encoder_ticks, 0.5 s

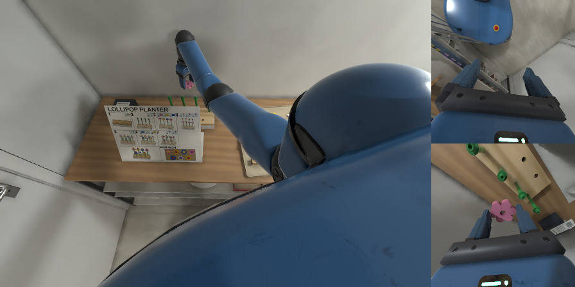R joints 11 59 42 3 -94 -26, 747 -329 222, 13 4 -99, -27 96 0, 55. L joints 0 -52 143 0 -92 0, 138 214 74, 0 0 -100, 0 100 0, 94. Torso joints 715. Base. Camera 86 -40 824, 41 -29 -87, -58 -82 0
2169,2717,2523,2087,982,1752,55,2043,1462,3678,2049,1003,2052,94,715,0,0,2048

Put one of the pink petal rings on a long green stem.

2171,2722,2510,2087,989,1750,45,2024,1464,3678,2048,1001,2071,94,715,-13,-2,2142
